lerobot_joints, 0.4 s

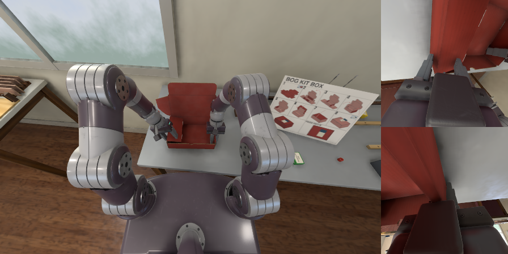R joints -8 29 31 93 5 48 6, 356 -131 26, -37 0 -93, -2 -100 0, 13. L joints -1 14 27 115 39 33 -36, 358 108 81, -5 -35 -94, -2 -94 35, 54. Torso joints 701. Base. Head 0 57. Camera 8 1 714, 55 0 -84, 0 -100 0
{"right_j1.pos": -8.3, "right_j2.pos": 29.5, "right_j3.pos": 31.3, "right_j4.pos": 92.8, "right_j5.pos": 4.6, "right_j6.pos": 48.2, "right_j7.pos": 5.6, "right_grip.pos": 13, "left_j1.pos": -0.8, "left_j2.pos": 14.5, "left_j3.pos": 27.0, "left_j4.pos": 114.8, "left_j5.pos": 39.4, "left_j6.pos": 33.1, "left_j7.pos": -35.8, "left_grip.pos": 57, "t1.pos": 700.8, "forward.pos": 0.0, "left.pos": 0.0, "turn_left.pos": 0.0, "pan.pos": 0.1, "tilt.pos": 57.0}

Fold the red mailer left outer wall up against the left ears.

{"right_j1.pos": -8.3, "right_j2.pos": 32.0, "right_j3.pos": 31.1, "right_j4.pos": 91.1, "right_j5.pos": 4.7, "right_j6.pos": 50.1, "right_j7.pos": 5.2, "right_grip.pos": 7, "left_j1.pos": -4.6, "left_j2.pos": 22.6, "left_j3.pos": 23.4, "left_j4.pos": 110.9, "left_j5.pos": 26.4, "left_j6.pos": 35.0, "left_j7.pos": -20.8, "left_grip.pos": 50, "t1.pos": 700.0, "forward.pos": 0.1, "left.pos": -0.1, "turn_left.pos": 0.0, "pan.pos": 0.1, "tilt.pos": 57.0}
